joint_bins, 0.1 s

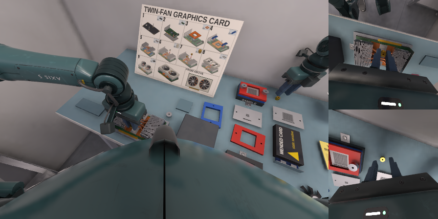R joints 72 64 -76 65 85 -83 -5, 498 -515 45, 2 1 -100, 10 -99 -1, 32. L joints 92 38 -102 128 -96 80 66, 323 109 73, 0 0 -100, 41 91 0, 15. Torso joints 355. Base. Head 0 54. Camera 102 0 471, 58 0 -81, 0 -100 0

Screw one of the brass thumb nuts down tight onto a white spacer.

128 128 128 128 128 128 128 75 127 128 127 128 127 128 129 22 128 128 128 128 128 128
